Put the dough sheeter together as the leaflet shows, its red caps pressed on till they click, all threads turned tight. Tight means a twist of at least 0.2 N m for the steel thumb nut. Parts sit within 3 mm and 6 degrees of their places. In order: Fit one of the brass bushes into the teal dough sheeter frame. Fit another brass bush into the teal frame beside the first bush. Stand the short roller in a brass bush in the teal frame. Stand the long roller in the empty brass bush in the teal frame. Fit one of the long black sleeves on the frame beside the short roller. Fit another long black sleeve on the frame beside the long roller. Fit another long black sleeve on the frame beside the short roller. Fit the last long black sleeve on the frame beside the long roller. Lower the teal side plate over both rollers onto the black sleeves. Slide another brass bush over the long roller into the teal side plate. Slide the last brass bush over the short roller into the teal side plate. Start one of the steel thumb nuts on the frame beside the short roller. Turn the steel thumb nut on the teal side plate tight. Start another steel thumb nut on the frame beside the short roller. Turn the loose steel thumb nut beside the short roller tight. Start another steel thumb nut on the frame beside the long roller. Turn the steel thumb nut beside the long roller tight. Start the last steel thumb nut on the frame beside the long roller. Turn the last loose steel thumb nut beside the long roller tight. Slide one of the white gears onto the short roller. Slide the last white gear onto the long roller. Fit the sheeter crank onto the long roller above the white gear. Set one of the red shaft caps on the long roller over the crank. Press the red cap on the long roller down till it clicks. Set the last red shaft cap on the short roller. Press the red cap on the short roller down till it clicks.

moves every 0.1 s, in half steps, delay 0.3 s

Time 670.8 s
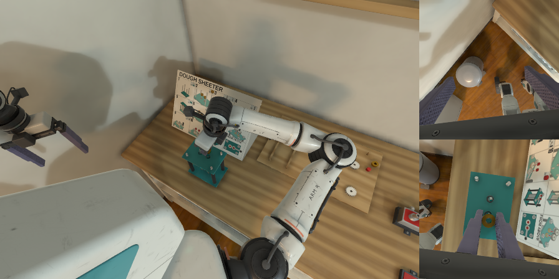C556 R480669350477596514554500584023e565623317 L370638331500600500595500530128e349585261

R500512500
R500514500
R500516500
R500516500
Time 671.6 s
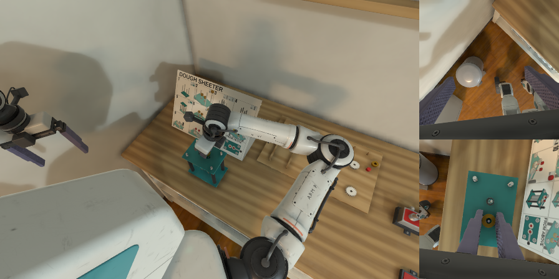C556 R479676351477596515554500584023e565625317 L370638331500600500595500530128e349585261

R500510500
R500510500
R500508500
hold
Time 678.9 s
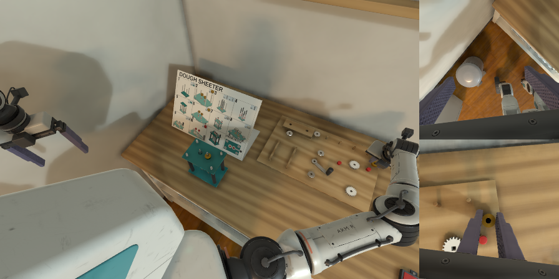C556 R655716352530591528568500426023e590631278 L370638331500600500595500530128e349585261

R500478500
R492464500500498500500
R477450499500494500500
R457440501500488500500
R432434503500482500500
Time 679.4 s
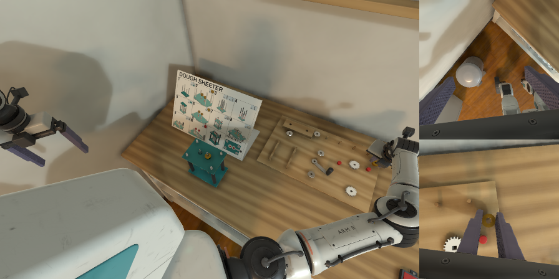C556 R654714352530591528568500426023e590631277 L370638331500600500595500530128e349585261

R415438503500474500500e506504442
R407446502500470500500e503508448
R399454503500468503500e502502458
R395460505500466503500e500504467
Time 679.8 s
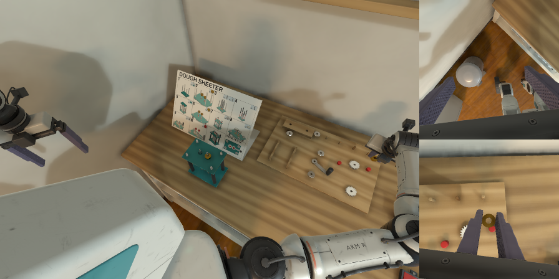C556 R642699353527591531576499435023e592630262 L370638331500600500595500530128e349585261

R394464503499464501500
R391468503499464501500
R390472502497466503500
R388474503498466504500e500502497
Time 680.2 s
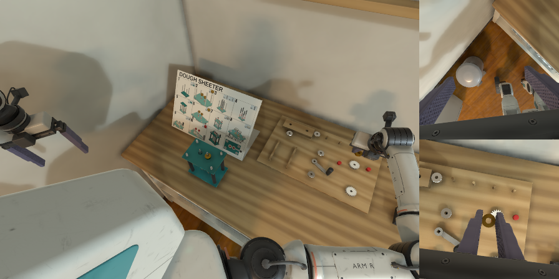C556 R623690353520591536588499452023e593631255 L370638331500600500595500530128e349585261

R389474505500464503500e500504500
R388476503500464503500e500506508
R387478502499466501500e501502516
R388478503499466501500e502496520
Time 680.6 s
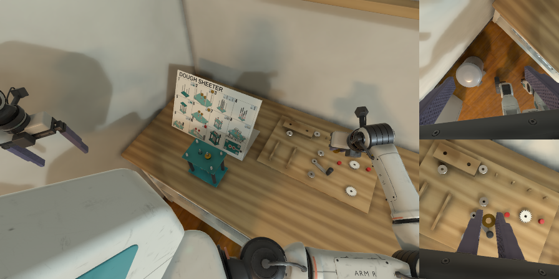C556 R596682353509591540598499480023e592631252 L370638331500600500595500530128e349585261

R390478502499466501500e500498530
R388480500500466503500e500498533
R391480500500466503500e499496540
R391482500499466501500e500494544
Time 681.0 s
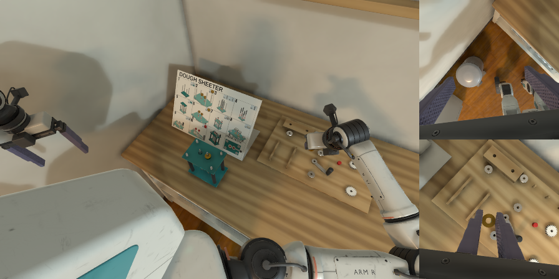C556 R572677354498591541600499506023e593631257 L370638331500600500595500530128e349585261

R388482500500466500500e495494554
R390484499500466500500
R390484499500466503500
R391486500500466503500
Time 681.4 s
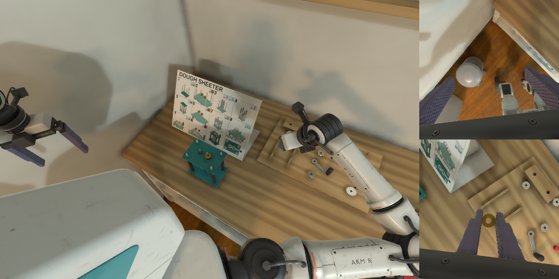C556 R547672354488591538595499532023e592630267 L370638331500600500595500530128e349585261

R391486500500466500500
R390488499500466500500
R388490497500466503500
R390490499500468503500e461482575
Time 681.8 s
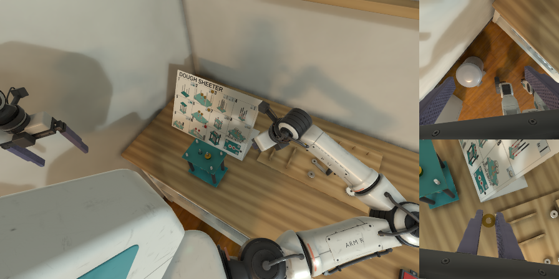C556 R526669354479591535585500553023e590628278 L370638331500600500595500530128e349585261

R391492498500468500500
R391494498501472501500
R401502499501478501500
R419506501501486501500
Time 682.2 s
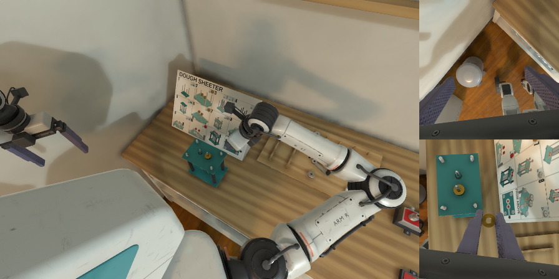C556 R498666353470592527566500575023e579623301 L370638331500600500595500530128e349585261

R445512499
R472516499500498500500
R489516500
hold
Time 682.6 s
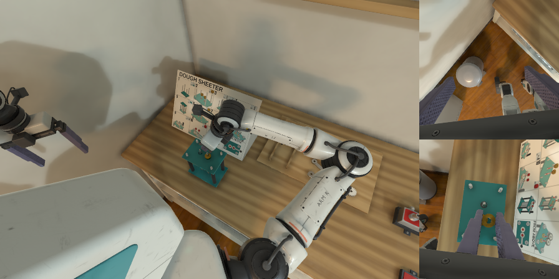C556 R479667353466591522555500584023e570622312 L370638331500600500595500530128e349585261

hold
hold
hold
hold
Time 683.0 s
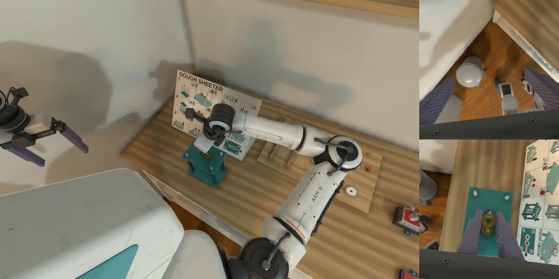C556 R475670353466592522554500584023e568623314 L370638331500600500595500530128e349585261

R501498501
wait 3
R491504505
R483508511
R481514512
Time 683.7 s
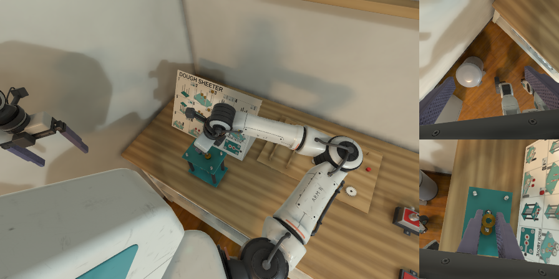C556 R475670353466591522554500584023e568623314 L370638331500600500595500530128e349585261

R487520509
R496520504
R499514501
R500510500
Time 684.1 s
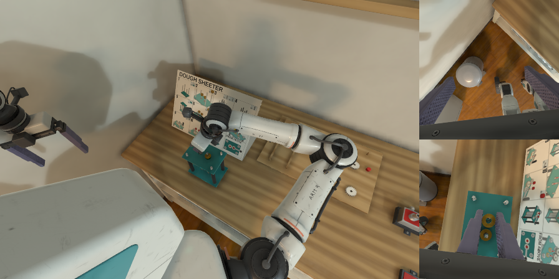C556 R472671355466592522554500584023e565623316 L370638331500600500595500530128e349585261

R500510500
R500512500
R500512500
R500510497
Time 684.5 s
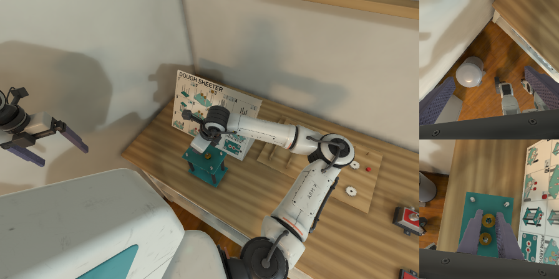C556 R471675356466591522554500584023e565624317 L370638331500600500595500530128e349585261

R499510499
R500510500
R500510500
R500508500
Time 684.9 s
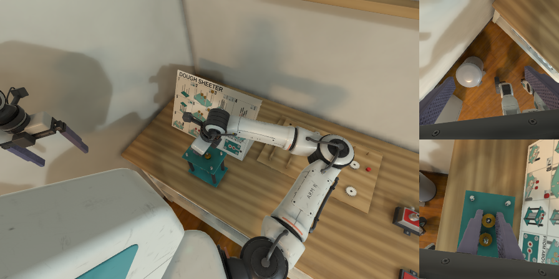C556 R471677355466592522554500584023e565625317 L370638331500600500595500530128e349585261

R500506500e501496499
R500504500e501492499
Re500498500
hold
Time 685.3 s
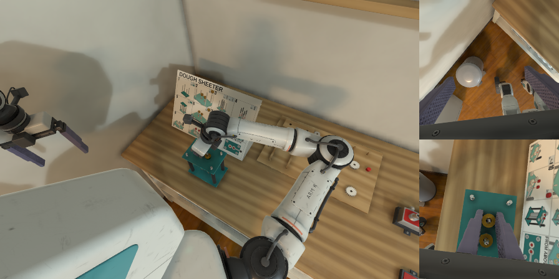C556 R471680356466591522554500584023e565626317 L370638331500600500595500530128e349585261

hold
R500504500
R500508500
hold
